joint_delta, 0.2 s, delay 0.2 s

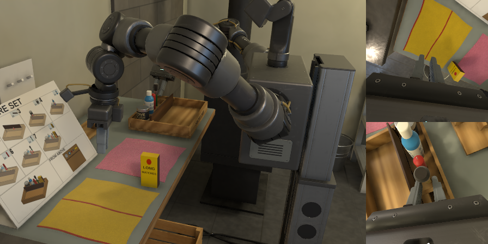R joints 120 60 -124 95 -50 35 -122, 547 -365 99, 14 56 -82, 97 -24 0, 24. L joints 150 47 -135 110 -80 31 -29, 462 410 223, 8 2 -100, 18 -98 -1, 14. Torso joints 671. Base. Camera 111 1134 638, 19 -90 -40, -98 -22 3

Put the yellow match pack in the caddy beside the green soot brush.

R588506490455401574444540 L500500500500500500499500 B500500500
